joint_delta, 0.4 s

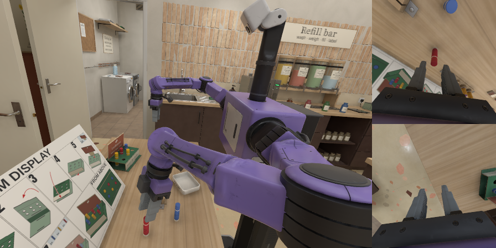R joints 122 69 62 106 -45 -108 78, 479 -346 156, 0 0 -100, 17 99 0, 34. L joints 128 69 48 133 53 93 -112, 415 272 95, 20 13 -97, -57 82 0, 35. Torso joints 775. Base. Camera 349 645 512, -5 -93 -36, -100 2 9

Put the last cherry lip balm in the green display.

R501501500501500500501500 L455484483487474450539491 B500500500
